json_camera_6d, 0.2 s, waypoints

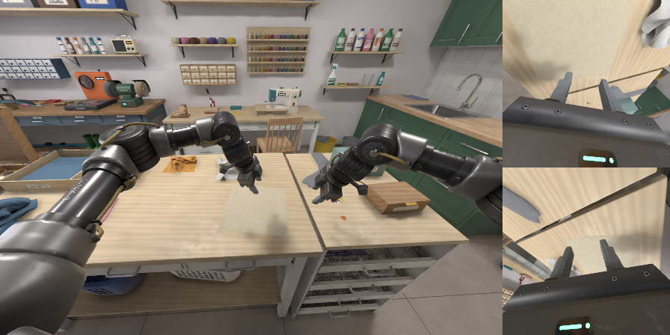R 241 100 627, -18 53 83, -22 80 -56, 50. L 23 69 670, 33 60 73, 22 -80 56, 50. Base. Camera 1450, 0 -82 -57
{"right": {"position": [0.241, 0.100, 0.627], "rotation": [0.960, 0.279, 0.028, -0.217, 0.802, -0.556], "gripper": 0.050}, "left": {"position": [0.023, 0.069, 0.670], "rotation": [-0.918, 0.019, 0.395, 0.224, -0.799, 0.558], "gripper": 0.050}, "base": [0.000, 0.000, 0.000]}

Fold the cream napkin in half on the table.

{"right": {"position": [0.242, 0.101, 0.626], "rotation": [0.960, 0.279, 0.027, -0.218, 0.802, -0.556], "gripper": 0.050}, "left": {"position": [0.025, 0.070, 0.670], "rotation": [-0.918, 0.018, 0.395, 0.225, -0.799, 0.558], "gripper": 0.050}, "base": [0.000, 0.000, 0.106]}
